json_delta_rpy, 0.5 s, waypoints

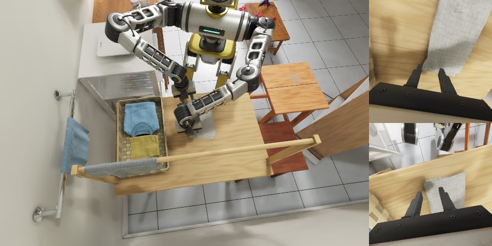R 357 -45 48, 1 23 -97, -37 91 21, 41. L 521 20 45, -8 19 -98, -37 91 21, 41. Base. Camera 829 60 885, -38 -10 -92, -26 97 0

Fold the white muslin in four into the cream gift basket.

{"right": {"position": {"x": -0.9, "y": 3.4, "z": 38.4}, "rotation": {"roll": -4.7, "pitch": -2.3, "yaw": 10.8}, "grip": 0.44}, "left": {"position": {"x": -9.4, "y": 23.1, "z": 39.0}, "rotation": {"roll": -7.6, "pitch": -3.2, "yaw": 11.3}, "grip": 0.44}}
